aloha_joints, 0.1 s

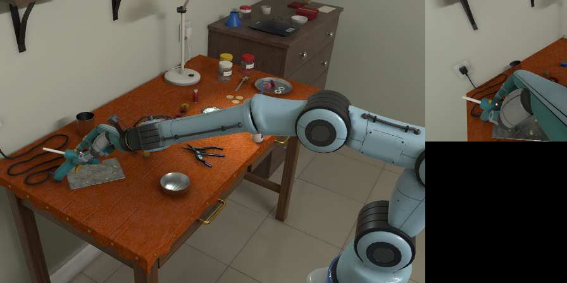R joints -56 -14 88 41 -69 5 139, 695 701 89, -5 82 -57, 100 6 0, 9, tips 18 36 148, 18 72 149, 8 53 75, -12 51 67, -26 50 61. Camera -360 583 803, 81 -21 -54, -22 -97 4
[-0.978, -0.242, 1.544, 0.709, -1.208, 0.086, 2.421, 0.08, 0.018, 0.036, 0.148, 0.018, 0.072, 0.149, 0.008, 0.053, 0.075, -0.012, 0.051, 0.067, -0.026, 0.050, 0.061]

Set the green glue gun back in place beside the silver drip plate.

[-0.914, -0.266, 1.556, 0.742, -1.211, -0.046, 2.393, 0.00, 0.020, 0.063, 0.138, 0.023, 0.046, 0.138, 0.008, 0.053, 0.075, -0.013, 0.051, 0.067, -0.025, 0.049, 0.061]
